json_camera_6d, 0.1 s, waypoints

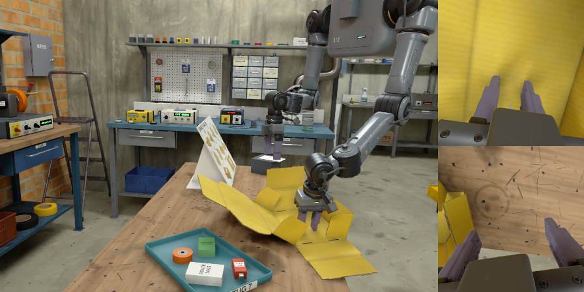R 210 30 1394, -4 98 20, -22 -20 95, 94. L 274 248 1096, -5 89 45, 99 -1 14, 33. Base. Camera 482, 3 -98 -20
{"right": {"position": [0.210, 0.030, 1.394], "rotation": [-0.975, 0.001, -0.224, -0.220, -0.203, 0.954], "gripper": 0.094}, "left": {"position": [0.274, 0.248, 1.096], "rotation": [-0.130, -0.449, 0.884, 0.990, -0.014, 0.139], "gripper": 0.033}, "base": [0.000, 0.000, 0.000]}

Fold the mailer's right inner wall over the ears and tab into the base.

{"right": {"position": [0.210, 0.026, 1.394], "rotation": [-0.975, 0.020, -0.220, -0.220, -0.203, 0.954], "gripper": 0.094}, "left": {"position": [0.278, 0.260, 1.100], "rotation": [-0.133, -0.446, 0.885, 0.989, -0.003, 0.147], "gripper": 0.033}, "base": [0.000, 0.000, -0.001]}
